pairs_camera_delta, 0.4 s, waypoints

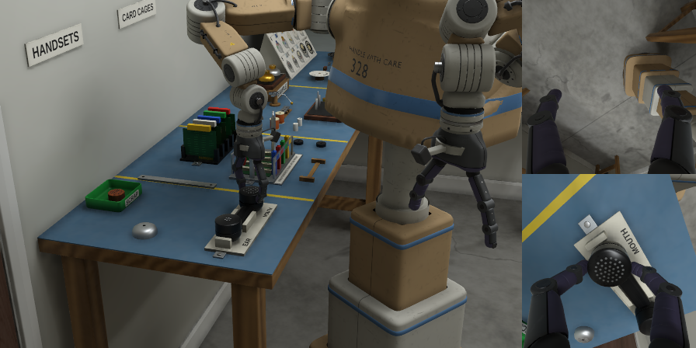R -25 43 1651, 1 92 40, 58 32 -75, 50, tips 0 -33 146, 0 34 146. L 288 69 1053, 2 92 40, -57 -32 76, 126, tips 0 75 146, 0 -74 147. Base. Camera 754, -2 -92 -40

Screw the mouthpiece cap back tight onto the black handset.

R: position x=+0 y=-1 z=+1 rotation rx=+0.9 ry=+45.5 rz=+19.7 grip=-15 thumb thumb_x=+0 thumb_y=+26 thumb_z=-8 index index_x=+0 index_y=-37 index_z=-14 | L: position x=+0 y=+0 z=+0 rotation rx=-0.1 ry=+0.0 rz=+0.0 | base forward=+0 left=+0 turn_left=+0.0
